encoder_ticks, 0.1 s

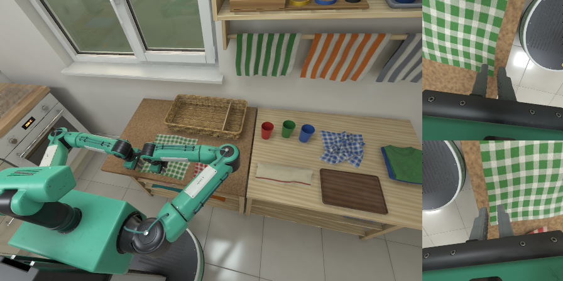R joints 88 31 -94 126 80 -87 5, 434 -68 97, 10 1 -100, 99 2 10, 16. L joints 82 33 -89 127 77 -92 5, 430 79 95, 10 -1 -100, -100 -2 -10, 16. Torso joints 542. Base. Camera 20 -543 1038, 55 22 -80, 23 -97 -11
3050,2400,977,3482,2954,1058,2100,16,2986,2423,1037,3499,2928,1005,2107,16,542,0,0,2048

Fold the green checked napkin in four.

3055,2401,977,3465,2962,1061,2027,17,2985,2415,1044,3491,2934,997,2160,18,542,0,0,2048
